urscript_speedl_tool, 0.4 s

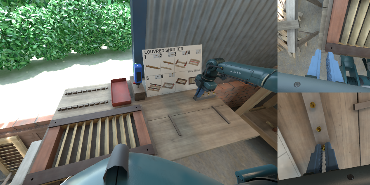R 381 451 464, 0 100 0, 23 0 -97, 8. L -415 288 86, 1 100 0, 99 -1 15, 13. Base. Head -9 43. Camera 494, 0 68 73, 100 0 0

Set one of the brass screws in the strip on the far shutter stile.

speedl(in_tool([-0.003, 0.000, -0.048, 0.00, 0.00, 0.00]), a=5) # right
rq_move(255) # right
speedl(in_tool([0.000, 0.000, 0.000, 0.00, 0.00, 0.00]), a=5) # left
rq_move(225) # left
set_base([0.000, 0.000, 0.000])
set_head([0.00, 0.00])
